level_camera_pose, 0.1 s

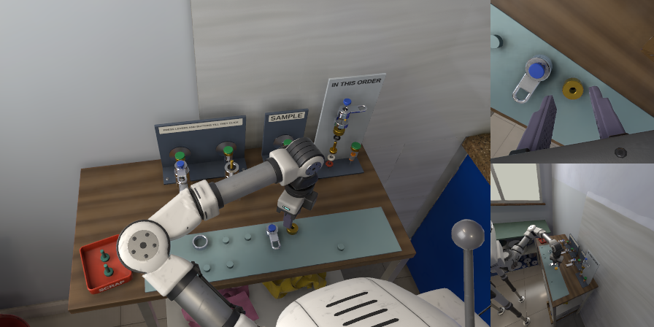R 142 860 557, 0 100 0, 51 0 86, 39. Base. Camera 924, 2 76 64, 100 -3 0
R535715389500600500551500586039 B500500500

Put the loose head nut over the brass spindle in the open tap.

R537718388501600500538500593039
